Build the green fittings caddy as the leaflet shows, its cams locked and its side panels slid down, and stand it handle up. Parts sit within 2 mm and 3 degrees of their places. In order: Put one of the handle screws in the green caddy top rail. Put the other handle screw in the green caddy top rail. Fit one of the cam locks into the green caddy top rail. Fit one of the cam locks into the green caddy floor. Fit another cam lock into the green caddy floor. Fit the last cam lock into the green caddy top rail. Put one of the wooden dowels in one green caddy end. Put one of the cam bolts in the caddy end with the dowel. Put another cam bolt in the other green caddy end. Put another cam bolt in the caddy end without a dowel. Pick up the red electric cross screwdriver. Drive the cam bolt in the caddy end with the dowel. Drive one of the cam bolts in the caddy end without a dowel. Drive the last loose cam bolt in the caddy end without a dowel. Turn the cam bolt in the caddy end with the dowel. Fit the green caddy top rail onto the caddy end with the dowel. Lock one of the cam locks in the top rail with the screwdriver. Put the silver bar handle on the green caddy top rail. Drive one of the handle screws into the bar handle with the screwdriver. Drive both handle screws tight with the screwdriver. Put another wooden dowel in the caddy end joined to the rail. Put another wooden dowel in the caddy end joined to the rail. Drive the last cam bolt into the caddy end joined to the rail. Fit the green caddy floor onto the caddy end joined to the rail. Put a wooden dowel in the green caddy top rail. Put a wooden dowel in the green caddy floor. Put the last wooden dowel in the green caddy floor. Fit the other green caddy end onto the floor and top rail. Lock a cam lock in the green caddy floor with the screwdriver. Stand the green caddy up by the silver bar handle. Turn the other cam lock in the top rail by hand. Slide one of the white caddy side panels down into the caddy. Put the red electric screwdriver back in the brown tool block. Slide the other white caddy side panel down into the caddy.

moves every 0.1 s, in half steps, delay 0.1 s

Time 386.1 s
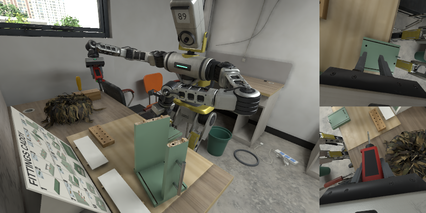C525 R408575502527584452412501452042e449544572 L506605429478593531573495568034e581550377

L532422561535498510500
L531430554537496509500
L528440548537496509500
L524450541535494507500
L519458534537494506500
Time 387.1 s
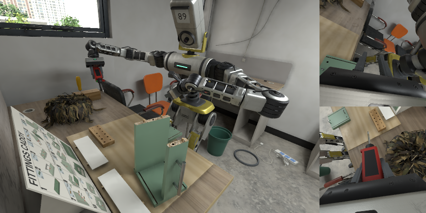C525 R408574502527584452412501452042e449544572 L520575452461552576570463561034e607553379

L514492506535488502500
L516496502534488500500
L516500499533488499500
L516506499533486499500
L516512496534484498500
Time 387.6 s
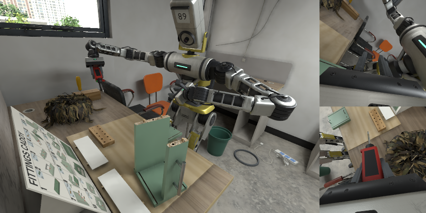C525 R408574502527584452412501452042e449544572 L524573453452526584564445554034e619558384

L518516493533484496500
L516518490528484495500
L513518493521488496500
L510516493517490497500
L510514493516490496500
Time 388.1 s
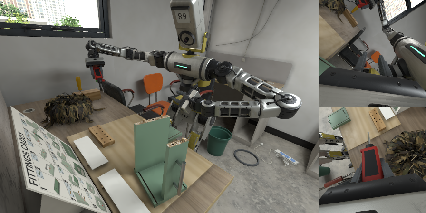C525 R408574502527584452412501452042e449544572 L528577451440505580554429545034e629559390

L511516494516490496500
L511518494516490496500e528528531
L510520493516490496500e527530533
L511522492514490494500e525526534
L513526490517488495500e528524537
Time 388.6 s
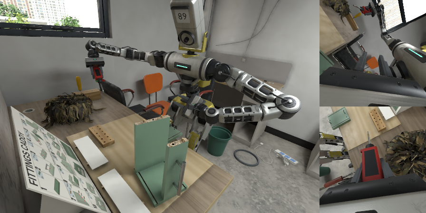C525 R408574502527584452412501452042e449544572 L531582449433496574548421539034e636563397

L517534489521484493500e533526548
L520544486523482489500e538528558
L524552488524480488500e539524563
L526558486526478486500e535522564
L527564485524478485500e533518565
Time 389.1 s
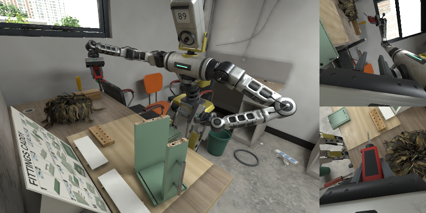C525 R408575502527584452412501452042e449544572 L536592446422488561536411529034e645570410

L527568485523476483500e529520572
L528572486521476482500e525522579
L530576485521478482500e520522581
L530578485521478482500e513522582
L528578486520476480500e508522582
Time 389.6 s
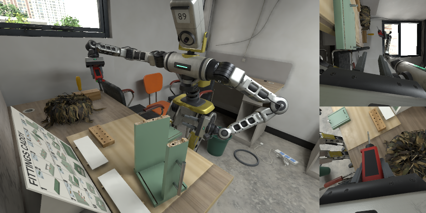C525 R408574502527584452412501452042e449544572 L543611442409491540516402514034e652576430

L527578485520476480500e502522579
L514566483517482483500e492526566
L485538484509490492500e483532539
L468514487503496497500e481530515
L477502494e490516504
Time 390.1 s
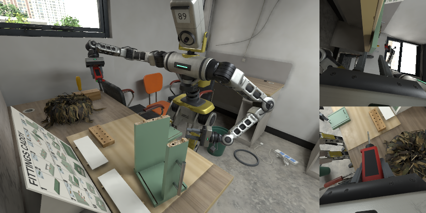C525 R408574502527584452412501452042e449544572 L547628437403499523501400500034e651583449

hold
L500500500
hold
hold
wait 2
L483498497e493512507
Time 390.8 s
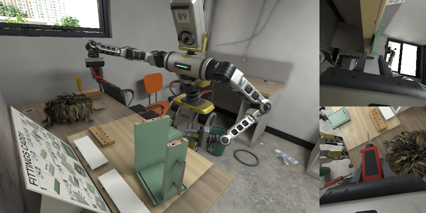C525 R408574502527584452412501452042e449544572 L544629437402500522500400500034e650585449

L466496494499498499500e484524510
L459494492e482526501
L463498491e482522490
L469500491
L475500491
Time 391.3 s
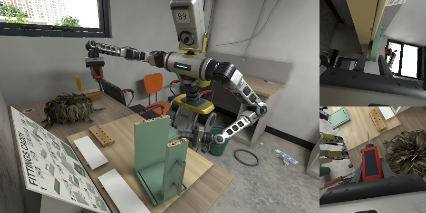C525 R408574502527584452412501452042e448544572 L536628435402500521500400500034e646590449

L484500496
hold
hold
L500500500500500500466
hold
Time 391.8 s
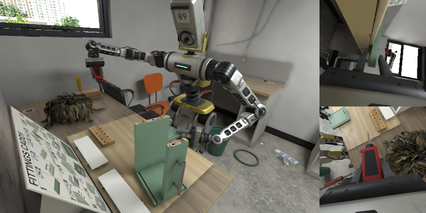C525 R408574502527584452412501452042e449544572 L533628434402501521500400500034e644592448

hold
hold
hold
hold
L501474501
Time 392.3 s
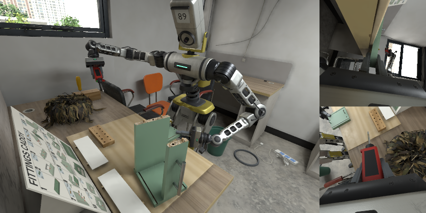C525 R408574502527584452412501452042e449544572 L533628434402500521500400500016e644593448

L503448500
L504432496497502503500
L509426492494502506500
L524420482487502507500e527462507
L541416471479502510500e525460526
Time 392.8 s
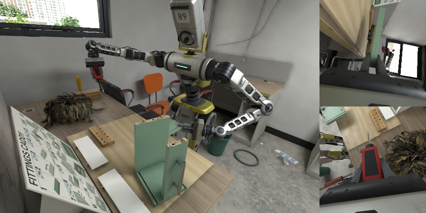C525 R408574502527584452412501452042e449544572 L534613433402501522500400504016e649586445

L550418462473504512500e518472547
L554420458469504514500e504492561
L554424455469504514500e489514564
L550428454466504514500e477532551
L543434452466502514500e466546531
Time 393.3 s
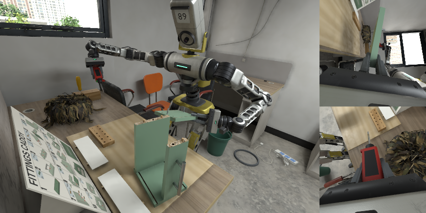C525 R408574502527584452412501452042e449544572 L548592422404499527509405530016e653579456

L534442452466502514500e465550510
L526450452466502514500e472542486
L519458454466502514500e482528467
L515462455465500512500e488522462
L510466456465500512500e488520459
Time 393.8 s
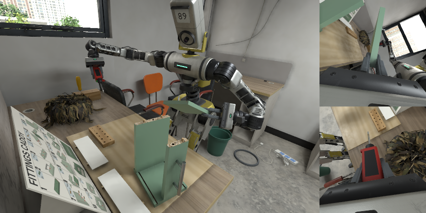C525 R408574502527584452412501452042e449544572 L556578410405499530519421559016e646589455

L508468459465500512500e486518457
L505468459465500512500e485514456
L503470460465500512500
L502472462466500511500
L499474465466498511500
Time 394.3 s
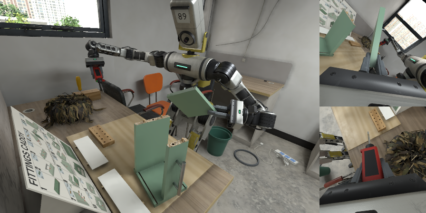C525 R408574502527584452412501452042e448544572 L558570399405500530526448581016e643593443

L498474466466498511500
L498476466466498511500
L496476467466498511500
L495476469466498511500
L493478467466498511500e486498463
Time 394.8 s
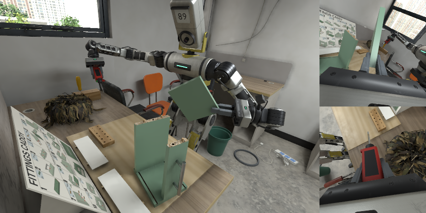C525 R408574502527584452412501452042e449544572 L557564389404502529528479594016e639595433

L492478469465498510500
L493478470465498510500
L492478472465498512500
L490480470466498511500
L489480472465496510500
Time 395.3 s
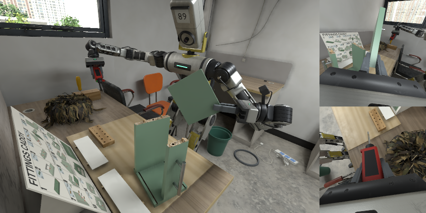C525 R408574502527584452412501452042e449544572 L554558381404503527527514595016e634594423

L489480474465496510500
L489482474466496511500
L488482473466496511500
L485484473465496510500e486494474
L483486474466496508500
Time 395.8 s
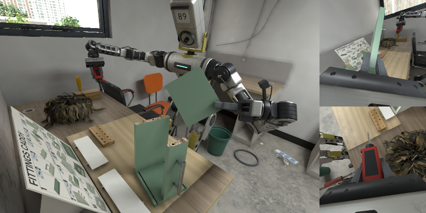C525 R408574502527584452412501452042e449544572 L551554374403504523522547585016e629594415

L480488474466496508500
L480488474465496510500
L478492474465496510500
L475494474466496508500
L473496476466496508500
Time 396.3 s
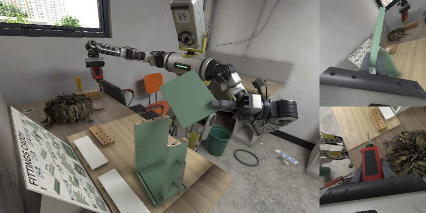C525 R408574502527584452412501452042e448544572 L545551367402505519516574565016e625593409

L472498474465496510500
L469500474465496510500
L468502476466494508500
L469502477466494508500
L468502476466496508500
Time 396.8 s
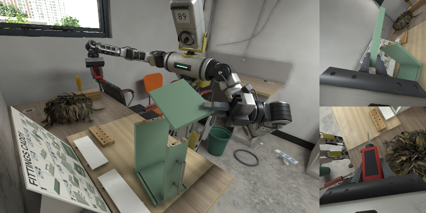C525 R408574502527584452412501452042e448544572 L537552360401504513508592537016e617594404

L468502476466496508500e473504490
L468504476466494508500e473504493
L469506477466494508500e470508495
L472512480469496508500e470510498
L482526487482498507500e482514507
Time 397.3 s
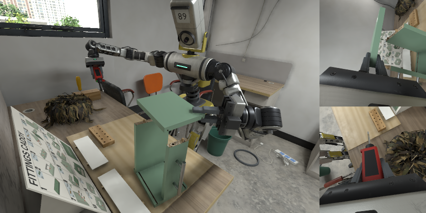C525 R408574502527584452412501452042e449544572 L528553353400501508502600505016e610595401

L494536497e493518515
L500526500e497512514
Le497504506
hold
hold
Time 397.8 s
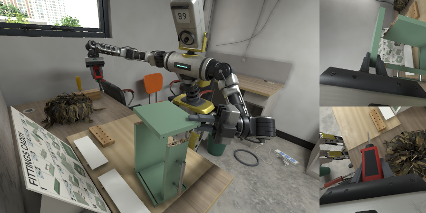C525 R408574502527584452412501452042e449544572 L526559352400500507500600500016e607597403

hold
hold
L501498501500500503500
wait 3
L499506501
L499514504499500501500
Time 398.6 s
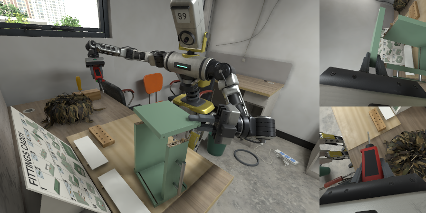C525 R408574502527584452412501452042e449544572 L527559352400500507500600500016e607597404

L499514504
L500510503500500503500
L500508500
L500510500
L500512500
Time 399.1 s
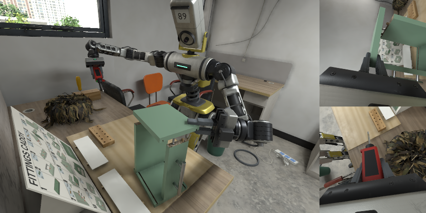C525 R408574502527584452412501452042e449544572 L526563353400499507499600499016e607599405

L500514500
L500516500
L500516500
L500512500
L500510500
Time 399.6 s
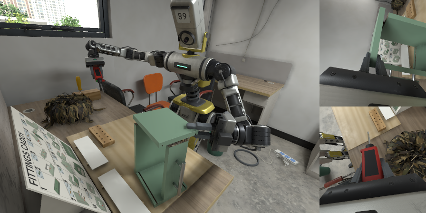C525 R408574502527584452412501452042e449544572 L526567353400499507499600499016e607601407

L500510500
L500508500
L500508500
hold
hold
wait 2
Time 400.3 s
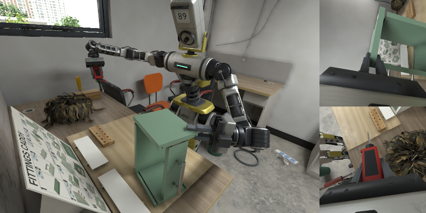C525 R408575502527584452412501452042e449544572 L526568353400499508499600500016e606601408

L501506499
L500506497500500500512
hold
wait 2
L506500500500500500500
L525500497
